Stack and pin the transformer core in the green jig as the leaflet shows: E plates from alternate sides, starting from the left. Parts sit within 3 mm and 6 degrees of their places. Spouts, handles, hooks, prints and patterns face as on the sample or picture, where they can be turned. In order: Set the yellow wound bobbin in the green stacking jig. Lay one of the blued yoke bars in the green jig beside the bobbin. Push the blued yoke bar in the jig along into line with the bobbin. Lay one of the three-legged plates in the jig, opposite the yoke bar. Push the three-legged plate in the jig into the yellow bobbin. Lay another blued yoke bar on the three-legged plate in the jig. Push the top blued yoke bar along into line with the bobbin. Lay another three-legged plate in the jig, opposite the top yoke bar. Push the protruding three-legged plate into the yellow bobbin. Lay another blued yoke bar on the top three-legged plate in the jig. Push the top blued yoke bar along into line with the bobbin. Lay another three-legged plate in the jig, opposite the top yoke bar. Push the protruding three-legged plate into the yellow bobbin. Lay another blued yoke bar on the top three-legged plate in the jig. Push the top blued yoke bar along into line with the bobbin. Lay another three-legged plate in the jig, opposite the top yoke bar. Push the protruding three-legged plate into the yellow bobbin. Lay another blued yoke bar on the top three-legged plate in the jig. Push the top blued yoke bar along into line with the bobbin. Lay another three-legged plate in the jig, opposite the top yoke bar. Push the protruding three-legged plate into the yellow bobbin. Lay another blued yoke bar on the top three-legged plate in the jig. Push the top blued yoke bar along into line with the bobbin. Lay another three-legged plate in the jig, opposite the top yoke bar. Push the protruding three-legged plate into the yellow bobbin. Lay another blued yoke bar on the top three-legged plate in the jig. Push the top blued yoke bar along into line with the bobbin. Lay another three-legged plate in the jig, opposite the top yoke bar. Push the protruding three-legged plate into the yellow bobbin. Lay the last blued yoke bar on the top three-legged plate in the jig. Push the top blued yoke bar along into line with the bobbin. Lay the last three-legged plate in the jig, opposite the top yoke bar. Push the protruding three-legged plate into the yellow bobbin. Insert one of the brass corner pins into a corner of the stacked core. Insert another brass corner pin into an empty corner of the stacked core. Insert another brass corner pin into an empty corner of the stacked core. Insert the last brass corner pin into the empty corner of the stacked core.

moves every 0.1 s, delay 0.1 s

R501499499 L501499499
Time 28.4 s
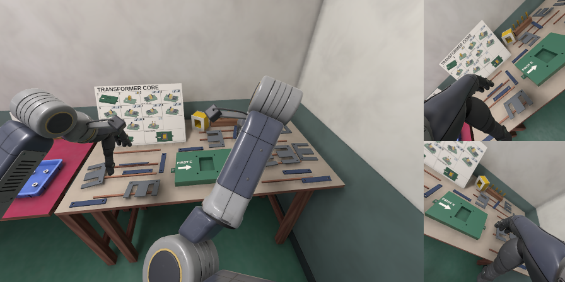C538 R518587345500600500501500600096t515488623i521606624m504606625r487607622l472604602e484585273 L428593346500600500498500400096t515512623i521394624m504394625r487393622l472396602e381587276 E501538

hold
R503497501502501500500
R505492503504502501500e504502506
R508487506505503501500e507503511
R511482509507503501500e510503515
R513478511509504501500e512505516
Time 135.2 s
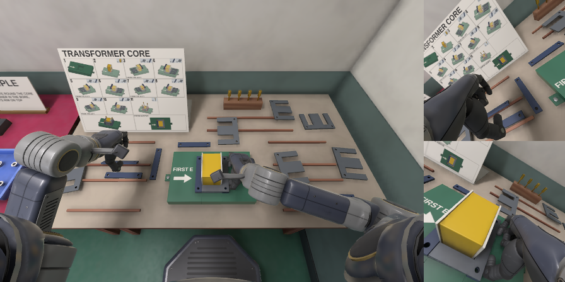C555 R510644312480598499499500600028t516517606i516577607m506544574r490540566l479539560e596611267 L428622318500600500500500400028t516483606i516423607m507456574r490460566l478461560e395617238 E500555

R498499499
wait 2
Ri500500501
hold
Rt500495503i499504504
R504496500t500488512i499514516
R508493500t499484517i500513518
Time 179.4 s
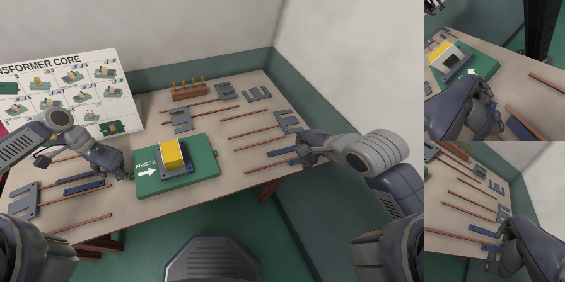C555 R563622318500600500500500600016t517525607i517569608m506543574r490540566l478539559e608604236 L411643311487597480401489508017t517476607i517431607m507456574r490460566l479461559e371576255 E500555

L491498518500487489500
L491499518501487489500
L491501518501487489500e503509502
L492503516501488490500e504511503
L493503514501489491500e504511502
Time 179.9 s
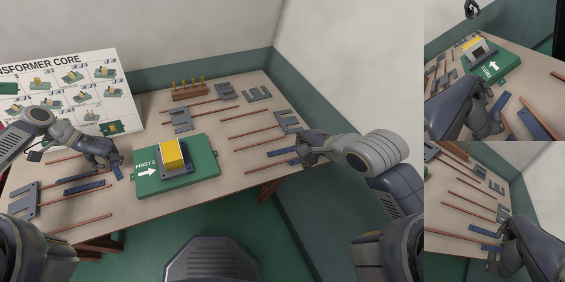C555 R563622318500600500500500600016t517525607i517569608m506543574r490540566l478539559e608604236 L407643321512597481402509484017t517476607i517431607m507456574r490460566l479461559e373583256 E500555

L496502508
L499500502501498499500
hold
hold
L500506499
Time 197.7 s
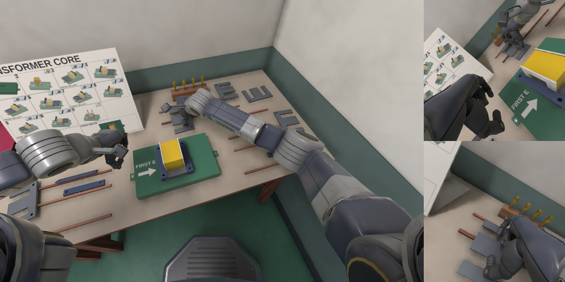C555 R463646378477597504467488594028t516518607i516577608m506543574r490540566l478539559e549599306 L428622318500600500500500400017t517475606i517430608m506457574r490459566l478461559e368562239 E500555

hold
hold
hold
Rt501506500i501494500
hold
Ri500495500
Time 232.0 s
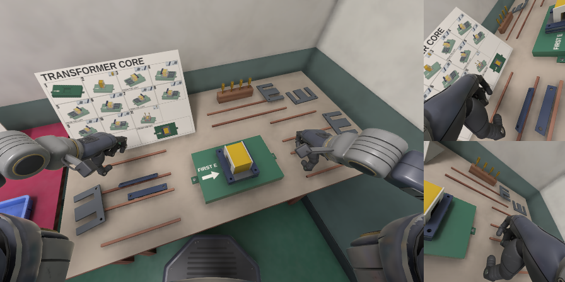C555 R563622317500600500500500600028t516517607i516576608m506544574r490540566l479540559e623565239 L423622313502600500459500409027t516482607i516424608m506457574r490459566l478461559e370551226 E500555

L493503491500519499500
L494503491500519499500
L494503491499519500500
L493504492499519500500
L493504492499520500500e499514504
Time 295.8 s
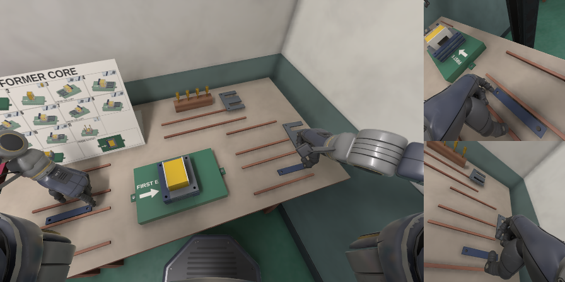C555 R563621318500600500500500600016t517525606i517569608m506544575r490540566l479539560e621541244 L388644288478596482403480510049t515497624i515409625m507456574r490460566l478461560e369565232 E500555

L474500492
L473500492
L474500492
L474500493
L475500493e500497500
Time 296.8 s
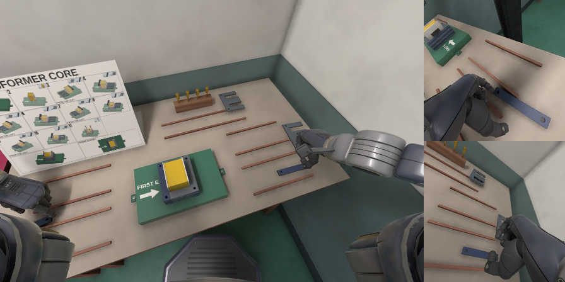C555 R563622318500600500500500600016t517525606i517569608m506544575r490540566l479539560e621542244 L360644281479596482402480509049t515497624i515409625m507456574r490460566l478461560e369564230 E500555

L501492500i500501500
L502488499i500499500
L501491499
hold
hold
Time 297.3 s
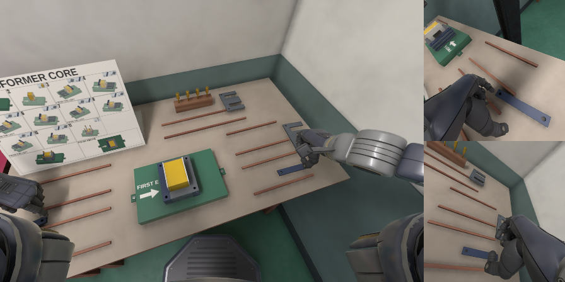C555 R563621318500600500500500600016t517525606i517569608m506544575r490540566l479539560e621541244 L360640281478596482403479510049t515497624i515410625m507456574r490460566l478461560e369563229 E500555

hold
R497506500501506502500 L504494507501495499500t500496497i499507490
R494513501501511505500 L507488516501489499500t501490489i500512482
R493519501501513506500 L510486521502485498500t501489483i501510484
R493522501502515506500 L512488522502483498500t501492486i501502493
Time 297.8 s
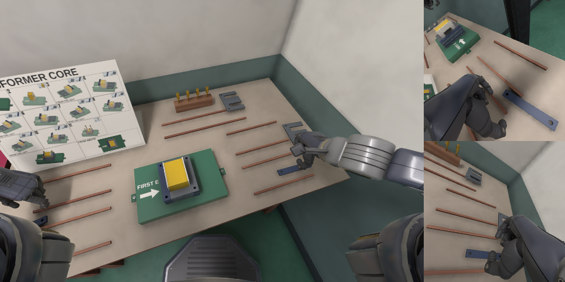C555 R561627318495600502513499599016t517525606i517569608m506544575r490540566l479539560e623553247 L363637287482597481402481496032t517487614i516422609m507456574r490460566l478461560e369563231 E500555

R492522501503515506500e500544511 L514489521503482498500t499498493i500502498e501498502
R492522501503515505500 L515490519503482498500t498500501i500501499
R492523501503515505500 L516490518503482498500t500497500i501505498m500500498r500500498l501500498
R492524500503515505500 L519491518503482499500t500499500i500501500m499500500r500500501l501500500
R493522500503513504500 L520491517503483499500t500497498i500503499m500500499r500500499l500500499
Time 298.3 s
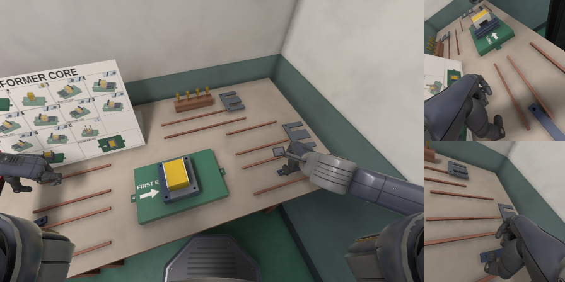C555 R556639319486598510541497591016t517525606i517569608m506544575r490540566l479539560e620578251 L372631298492598481409485462026t516482608i516425607m506456573r490460565l479461559e369563229 E500555

R494518500502510503500 L521491515504483499500t500500499i499498501m500500501r500500501l500500501e502498490
R497510500501505502500 L522492514504482499500i500498501e502495489
L523492514503482499500
L524492513503482500500
L525492512504482500500
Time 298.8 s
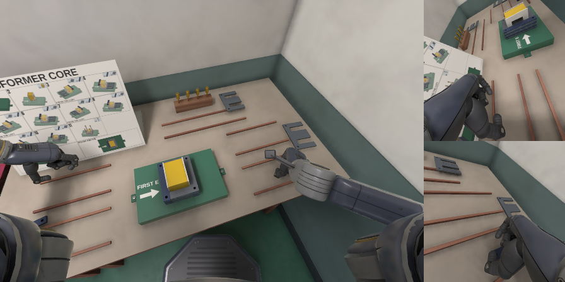C555 R554644320484598513549496587016t517525606i517569608m506544575r490540566l479539560e618585252 L384627307499599485426489434027t516482607i516424608m506456574r490460566l479461560e370561225 E500555

L527492511504482500500
L527493511503482500500e501490493
L528493510503482500500e501484497
R500500499 L529493509504482501500e501479498
L532494507503482501500e501476504
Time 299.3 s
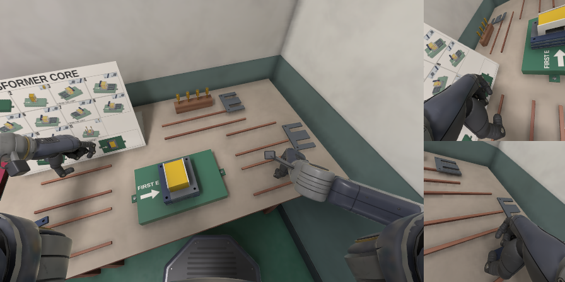C555 R554646320484598513549496587016t517525606i517569608m506544575r490540566l479539560e618586251 L399625313502600492453493412027t516482607i516423608m506456574r490460566l479461560e371555222 E500555

L533494507503482501500e501470512
L533495506503483501500e501465517
L533495504503484500500e501475521
L535496503503484500500e496501520
L536497503503483501500e492520526
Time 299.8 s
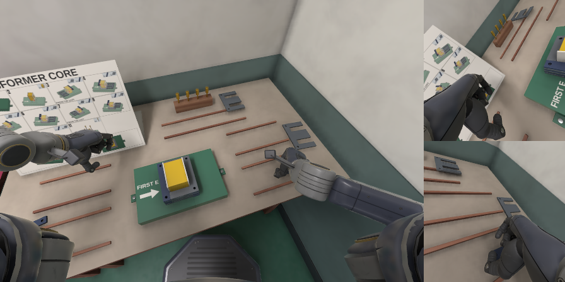C555 R554644320484598513549496587016t517525606i517569608m506544575r490540566l479539560e618585252 L417622316502600497481497402027t516482607i516423608m506456574r490460566l479461560e370543231 E500555

L531498503503484502500
L523500502502488501500
L514501501501493500500
hold
hold
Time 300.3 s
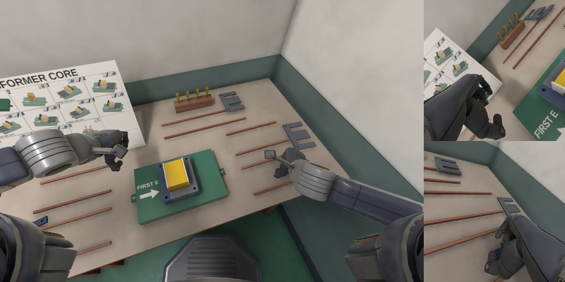C555 R554645320484598513549496587016t517525606i517569608m506544575r490540566l479539560e618586251 L428622318501600500499500400027t516482607i516423608m506456574r490460566l479461560e368553242 E500555

hold
hold
R501507499
R501513499
R500514499
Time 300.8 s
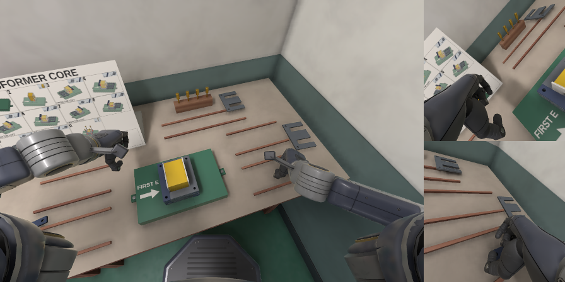C555 R554648320484598513549496587016t517525606i517569608m506544575r490540566l479539560e617587251 L428622318501600500499500400027t516482607i516423608m506456574r490460566l479461560e368553242 E500555

R500511500
R504507500e501499499
R507502500e503494497
R512499500e504490493
R516499501e505488491
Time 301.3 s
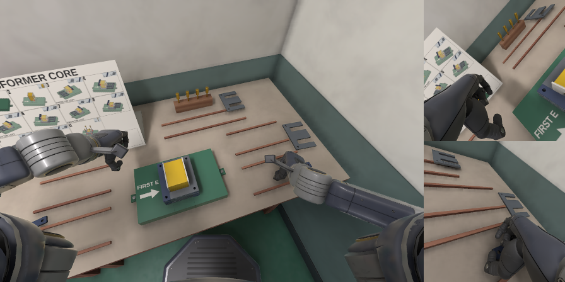C555 R557651320484598513549496587017t517525607i517569608m506544575r490540566l479539560e618586249 L428622318501600500499500400027t516482607i516423608m506456574r490460566l479461560e368553242 E500555

R516500501e505489490
R515499501e504490490
R516499501e504488491
R517500501t500499500e504488491
R518500500e504487490
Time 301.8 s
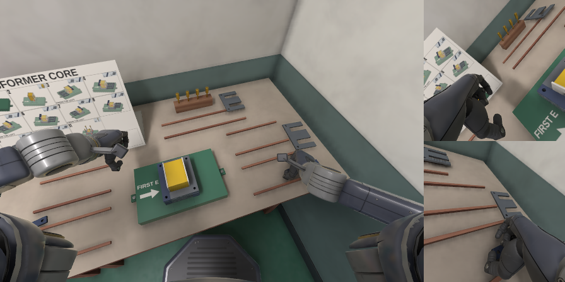C555 R566651321484598513549496587017t517525606i517569608m506544575r490540566l479539560e620579244 L428622318501600500499500400027t516482607i516423608m506456574r490460566l479461560e368553242 E500555

R517499501e503488491
R511498500e502491495
R502497499
R498493499t500501500
R499489500
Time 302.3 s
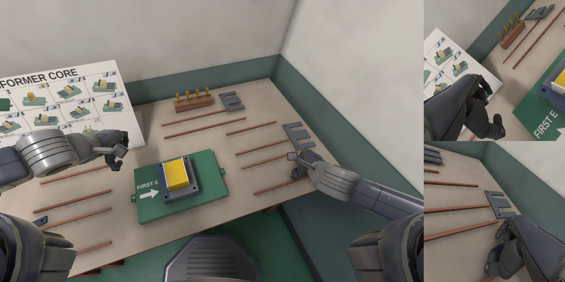C555 R570649321484598513549496587017t517524607i517569608m506544575r490540566l479539560e621575241 L428622318501600500499500400027t516482607i516423608m506456574r490460566l479461560e368553242 E500555

R500491499
hold
hold
hold
Re498508495
Re494522485
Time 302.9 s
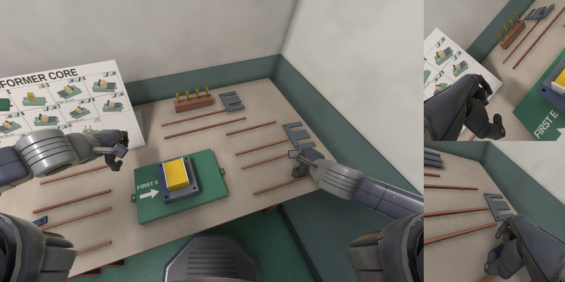C555 R570647321484598513549496587017t517525607i517569608m506544575r490540566l479539560e621575240 L428622318501600500499500400027t516482607i516423608m506456574r490460566l479461560e368552242 E500555

Re491531478
Re487534477
Re484535478
Re481535480
Re479534481
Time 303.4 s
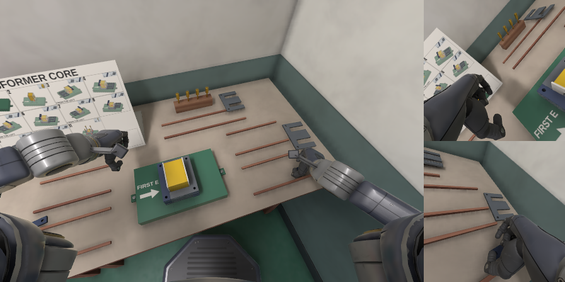C555 R570647321484598513549496587017t517525607i517569608m506544575r490540566l479539560e614593229 L428622318501600500499500400027t516482607i516423608m506456574r490460566l479461560e368553242 E500555

Re476533483
Re474532484
R502499500500498500500e482520488
R505497500500492500500e506490496
R508496501500486500500e525465501
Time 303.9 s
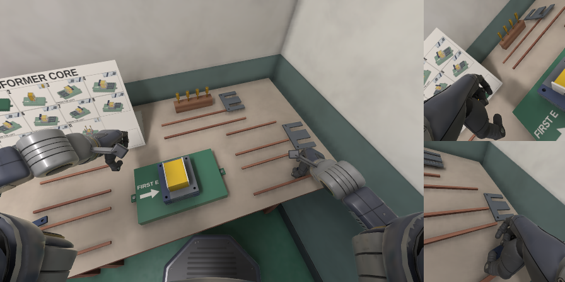C555 R571647322483598513547497588017t517525607i517569608m506544575r490540566l479539560e606603222 L428622318501600500499500400027t516482607i516423608m506456574r490460566l479461560e368553242 E500555

R510495501499483500500
R510495501499482501500
R509496501499481501500
R509496501499481501500
R509497501499482501500
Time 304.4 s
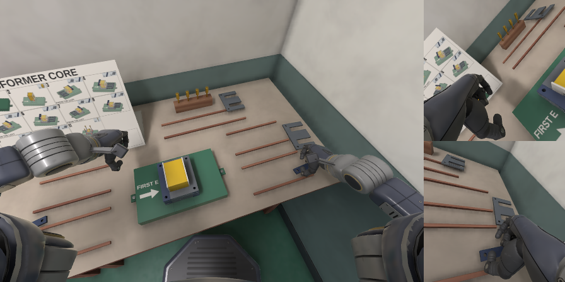C555 R575645322480598504515499599017t517525607i517569608m506544575r490540566l479539560e619578226 L428622318501600500499500400027t516482607i516423608m506456574r490460566l479461560e368552242 E500555

R509497501499482500500e513448520
R510497501499482500500
R511497501500482500500
R510498502500482500500e501497506
R508498501499482500500e500512502
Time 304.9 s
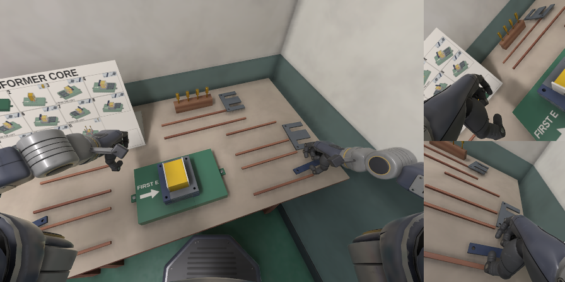C555 R581644323480598496481500598017t517525607i517569608m506544575r490540566l479539560e622561234 L428622318501600500499500400027t516482607i516423608m506456574r490460566l479461560e368553242 E500555

R507499501499483500500e499520502
R506500500500486500500e499516502
R503500499500492500500e499509502
hold
hold
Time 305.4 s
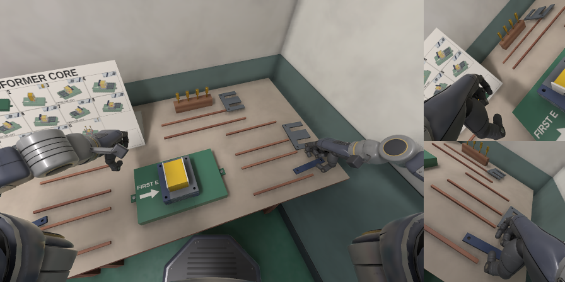C555 R584644323482598490459501591017t517525607i517569608m506544575r490540566l479539560e622568234 L428622318500600500499500400027t516482607i516423608m506456574r490460566l479461560e368553242 E500555

hold
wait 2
R499499499
hold
hold
R500507499500501500500
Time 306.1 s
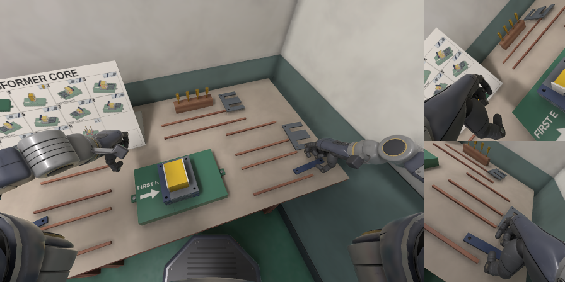C555 R584644323482598490459501591017t517525607i517569608m506544575r490540566l479539560e622568234 L428622318501600500499500400027t516482607i516423608m506456574r490460566l479461560e368553242 E500555

R501515498500503500500
R501517498
R500515499e500507502
R500509499
R500502499
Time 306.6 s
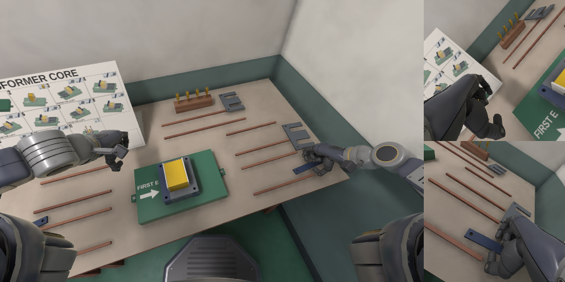C555 R584650323481598491462501592017t517525607i517569608m506544575r490540566l479539560e622571235 L428621318501600500499500400027t516482607i516423608m506456574r490460566l479461560e368552242 E500555

hold
hold
Rt500504500i500496500
Rt500505500i500495500
Ri501495500
Ri501495500
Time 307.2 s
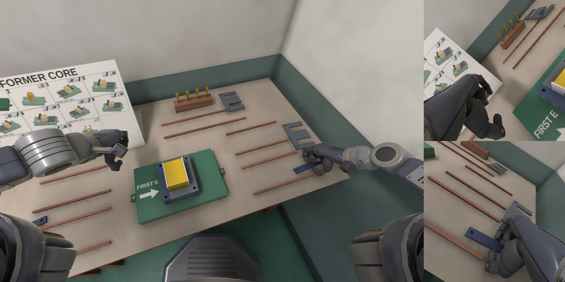C555 R584650323482598491462501592011t517529607i517565608m506544575r490540566l479539560e622571235 L428621318501600500499500400027t516482607i516423608m506456574r490460566l479461560e368552242 E500555

Rt500501500i500495500
Ri499500500
Rt500500499i500498499m500500499r500500499
Rt501503498i501496498m500500497r500500497l500500497
Rt501505497i501493497l501500497
Ri501494497m500500497r500500497
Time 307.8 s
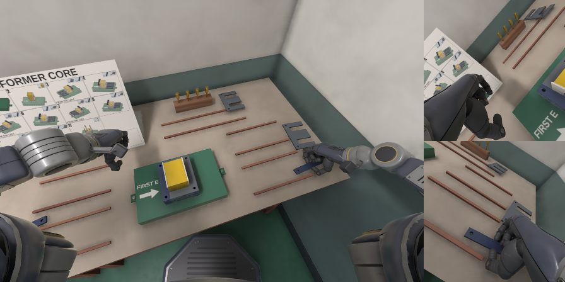C555 R584650323482598491462501592008t518530606i518562608m507544573r490540564l478539558e622571235 L428621318501600500499500400027t516482607i516423608m506456574r490460566l479461560e368552242 E500555

Rt500507497i501492497m500500497r500500497l501501498
Rm500500497r500500497l501500498
Rm500500497r500500497l500500498
R500498499m500500497r500500497l500500498
R500496499
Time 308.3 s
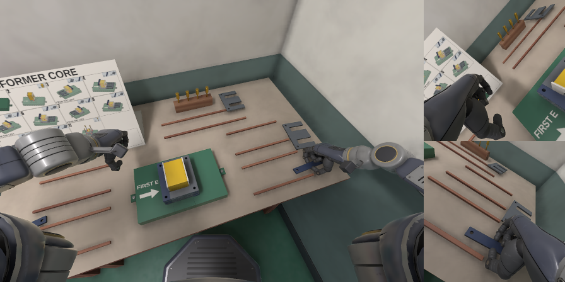C555 R584650323482598491462501592008t518530607i518562608m507544568r490540560l479540555e622570235 L428621318501600500499500400027t516482607i516423608m506456574r490460566l479461560e368552242 E500555

R500492500m500500497r500501498l500501498
R499489499
R499488499i502492496m500500497r500501498l500501498
R500488499
R500491499
